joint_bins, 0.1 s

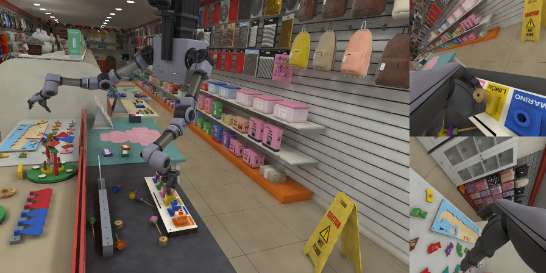R joints 39 38 49 158 69 -154, 541 -698 328, -35 -46 -82, 62 -77 16, 96, tips 15 -12 123, 26 105 124, 5 106 125, -16 106 122, -40 102 103. L joints 31 10 37 18 -104 -167, 396 359 95, 0 -1 -100, 92 38 0, 26, tips 15 -26 124, 22 -68 126, 5 -66 125, -12 -43 56, -28 -40 51. Torso joints 696. Base. Camera 1277 1193 745, -77 -57 -28, -61 79 8

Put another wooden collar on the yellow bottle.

128 128 128 128 128 128 255 128 128 128 128 128 128 128 128 128 128 128 128 128 128 128 125 128 134 129 127 130 27 128 131 129 129 125 129 128 126 129 128 128 128 128 128 128 128 128 128 128
